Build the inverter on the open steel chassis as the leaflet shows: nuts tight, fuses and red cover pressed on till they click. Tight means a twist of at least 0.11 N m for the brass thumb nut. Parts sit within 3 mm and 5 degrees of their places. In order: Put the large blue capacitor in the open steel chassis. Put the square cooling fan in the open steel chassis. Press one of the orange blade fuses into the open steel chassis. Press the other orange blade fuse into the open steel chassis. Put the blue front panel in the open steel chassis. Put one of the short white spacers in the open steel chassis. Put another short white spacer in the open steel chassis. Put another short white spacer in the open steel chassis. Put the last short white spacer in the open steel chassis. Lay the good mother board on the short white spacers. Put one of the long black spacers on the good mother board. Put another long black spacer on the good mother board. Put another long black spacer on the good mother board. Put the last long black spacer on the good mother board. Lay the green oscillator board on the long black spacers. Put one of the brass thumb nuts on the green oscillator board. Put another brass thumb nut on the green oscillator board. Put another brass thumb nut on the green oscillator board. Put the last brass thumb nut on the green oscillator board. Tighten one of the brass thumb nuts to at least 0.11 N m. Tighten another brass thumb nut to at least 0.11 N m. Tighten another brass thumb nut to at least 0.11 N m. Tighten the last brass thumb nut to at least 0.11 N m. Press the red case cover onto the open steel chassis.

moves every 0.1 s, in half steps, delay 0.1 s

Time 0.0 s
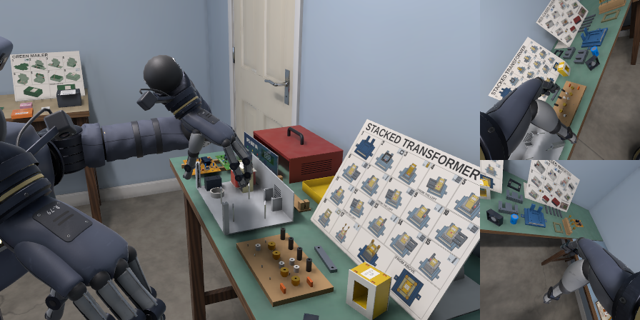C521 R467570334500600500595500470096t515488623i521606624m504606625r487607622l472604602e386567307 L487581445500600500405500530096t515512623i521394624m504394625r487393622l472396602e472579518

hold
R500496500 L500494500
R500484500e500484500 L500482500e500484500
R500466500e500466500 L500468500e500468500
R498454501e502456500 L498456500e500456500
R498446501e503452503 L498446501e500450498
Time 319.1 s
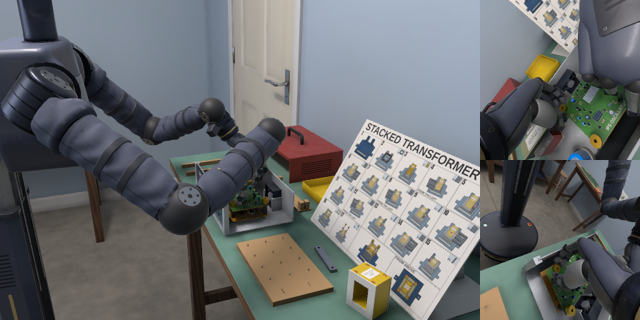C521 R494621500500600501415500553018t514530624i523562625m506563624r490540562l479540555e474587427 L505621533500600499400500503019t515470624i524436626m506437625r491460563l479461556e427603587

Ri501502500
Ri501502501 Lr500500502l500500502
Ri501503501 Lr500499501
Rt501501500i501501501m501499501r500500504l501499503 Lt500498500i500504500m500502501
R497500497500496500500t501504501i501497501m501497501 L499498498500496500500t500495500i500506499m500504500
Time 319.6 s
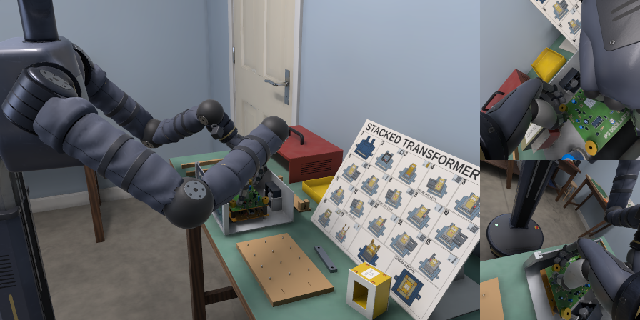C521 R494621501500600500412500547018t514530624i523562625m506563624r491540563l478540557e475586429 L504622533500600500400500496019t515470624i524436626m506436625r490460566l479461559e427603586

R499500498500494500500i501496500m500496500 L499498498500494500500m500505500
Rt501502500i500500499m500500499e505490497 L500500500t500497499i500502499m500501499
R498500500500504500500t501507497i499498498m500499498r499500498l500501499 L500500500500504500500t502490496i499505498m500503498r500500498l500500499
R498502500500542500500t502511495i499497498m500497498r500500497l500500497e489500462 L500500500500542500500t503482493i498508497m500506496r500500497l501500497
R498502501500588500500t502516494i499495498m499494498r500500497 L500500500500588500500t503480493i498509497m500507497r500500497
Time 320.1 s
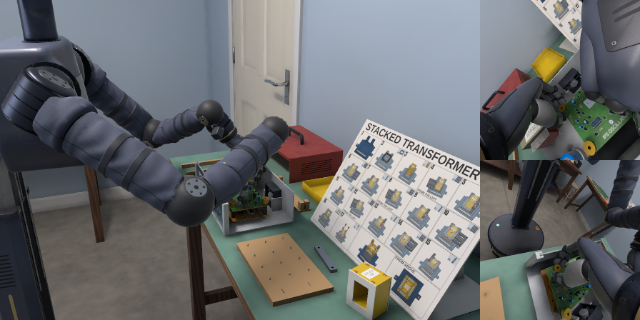C521 R494621500500600500413500549012t515532624i523559624m506560624r490540565l479539559e476585428 L504622533499600500400499499010t514466624i524442624m506441624r490460565l478461559e427603585

R498500501500610498500t502518494i499493498m499494498r500500497l501500497e449530422 L500498502500610500500r500500497l501499497
R498498501500614498500r500500497 L500498500498612500500t501482494r500500497
R498498501500612500500t504518494i499493498m500495498r500500497l501501498 L502498500498610500500m499507497r500500497l500500498
R498498501502608500500t504518494m500494498r500500497l500500498e449528455 L502498500498608500500r500500497l500500498e537464499
R498500501502608499500i499493498l500500498e447540479 L500498500498608500500
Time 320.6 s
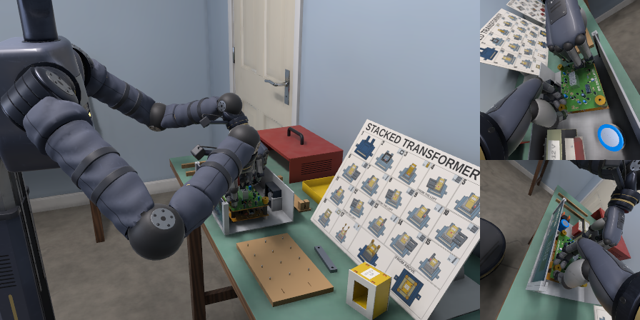C521 R494622500500600498495502600008t513534623i523557624m506558623r490540561l479540554e464590410 L504622533499600502446498584009t516465624i523442625m506442624r490460560l479460554e430593598

R500500502502610499500m500493497r500501497l500500498 L500498500498610500500r500499497l500499498
R500498502502592499500 L500498498496592501500
R500498502502548499500 L500498498498548501500
R500498502500514500500t505518494i498492497r499501499l500501499 Lt500483494r500499499l500499499
hold
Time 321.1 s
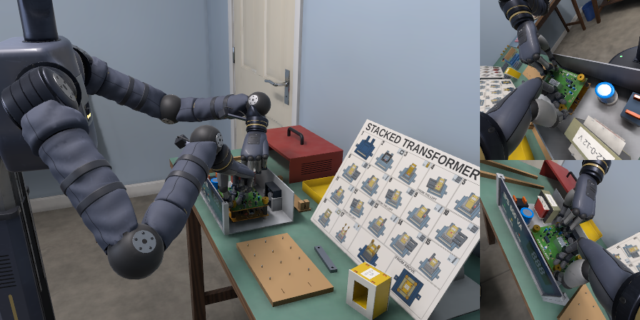C521 R493622500500600500562500578008t513534623i524557624m506558624r490541557l479540552e454599409 L504622533500600500515500599008t516465624i523442625m505442623r490459557l478459552e442584590

hold
R500498502500504500500t503510497i499496498m500496498 L500498498500504500500t500490497i499505499m500503499
R500498502500508500500t500501500i500499500m500499500 L500498498500506500500t500499500i500501500m500501500
R500498502500504498500t500499500i500501500m500501500 L500496498t500501500i500499500m500499500
R500496500500490500500t500498500i500503500m500503500 L500496498500492500500t500502500i500497500m500497500
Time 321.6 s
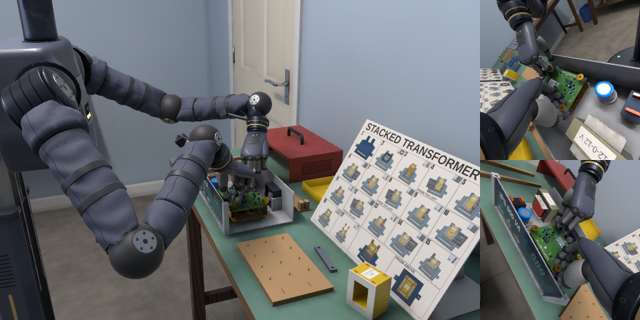C521 R494621500500600500565500576010t512533624i524558625m506558624r490542557l479540551e454599410 L504622533500600500518500598010t516467624i524441625m505442624r490458556l478458551e442584589

R498496500500450500500t501498499i500503500m500503500 L500494500500450500500
R500494500500410500500 L500496502500410500500
R500496500500394500500m500501500e537462499 L498498501500392500500e437544538
R500496500502390500500i500501500r500499501l500499501 L498500500500390500500e442556511
R500498500501388502500t501500501i500502501m500501501r500500502l500499504 L500500500500388500500t500501500i500499500r500501501l500501501
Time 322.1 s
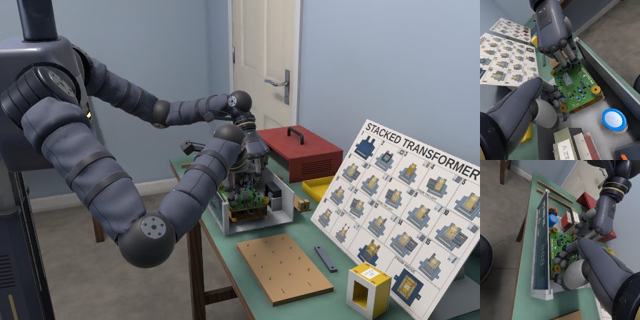C521 R493621500501600499503501600016t513530623i524561625m506562624r490542557l479540551e460592407 L504621533499600501452499588015t516469624i524439625m505439624r490458556l478458551e433590597

R502500499501388502500r500500502 L500500498500388500500t499501500i500498500m500499501r500502503l500502504e469548474
R502502500500386500500t501500501i500502501m500501501r500500502l501500503 L500502500502388499500t499502500i500498500m501498501r500501506l500501503
R500506500500386500500i500501500m500501500r500500502 L500506500502386499500
R500504500500418502500r500500502l501500502 L500506500500418498500i500499500m500498500r500501503l501500502
R500502500500466502500r500500502 L498504500502464500500r500500502
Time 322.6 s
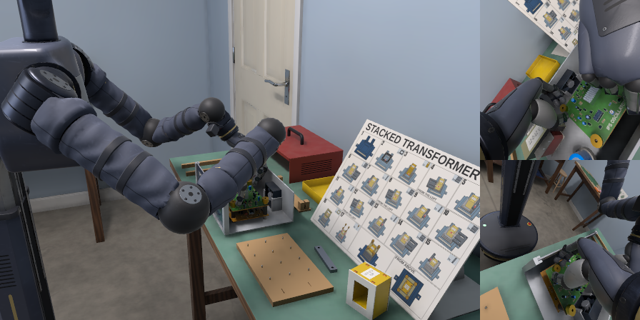C521 R494621501501600501415500553018t514530624i524563625m506563625r490541561l479539556e474586424 L504621533500600499400500504019t515470624i524437625m506437625r490460562l478460555e426603588

L498502500r500500502l500500502
Rr500499501 L499500498502500500500r500500502l500500502
Ri501502500r500499501 Lr500500502
Ll500500502e508484518
Ri501503500 Le521460542
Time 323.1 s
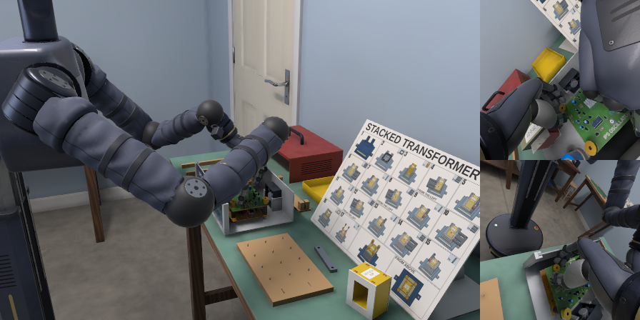C521 R494621501500600501412499547018t514530624i523561625m506563625r490540563l479539557e475585428 L504622533500600500400500496020t515471624i524436625m506436625r490460565l478460558e426604584

L500498500e528444554
Ri501504501 Ll501501501e529438550
Le528436546
Ri501504501 Le528432540
Ri501504501 Le527430535
